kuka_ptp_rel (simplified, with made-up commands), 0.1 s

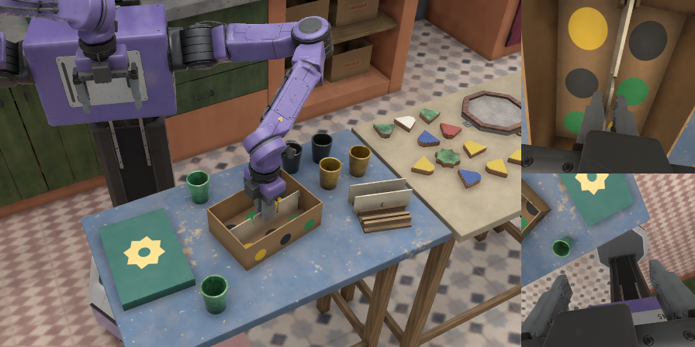R joints 148 9 73 90 113 107 -143, 356 49 346, 0 0 -100, 0 -100 0, 94. L joints 129 73 42 113 -56 -91 1, 447 355 60, -1 0 -100, -87 -49 1, 15. Torso joints 741. Base. Camera 1323 226 1010, -72 10 -68, 14 99 -1

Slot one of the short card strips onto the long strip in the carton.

L: PTP_REL {A1 1.70, A2 0.17, A3 0.13, A4 -0.06, A5 1.85, A6 -2.11, A7 0.60}
